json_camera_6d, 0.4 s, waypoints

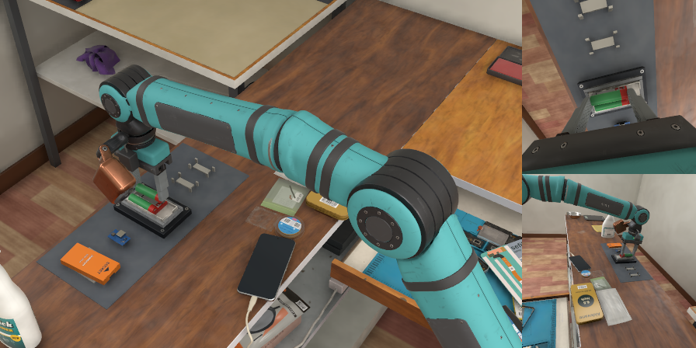R -222 26 1375, 5 75 66, 81 36 -47, 64. Camera 1772, -1 -73 -68
{"arm": {"position": [-0.222, 0.026, 1.375], "rotation": [0.590, -0.553, 0.588, 0.805, 0.356, -0.474], "gripper": 0.064}}

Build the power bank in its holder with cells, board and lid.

{"arm": {"position": [-0.224, 0.028, 1.378], "rotation": [0.590, -0.555, 0.586, 0.806, 0.364, -0.467], "gripper": 0.050}}
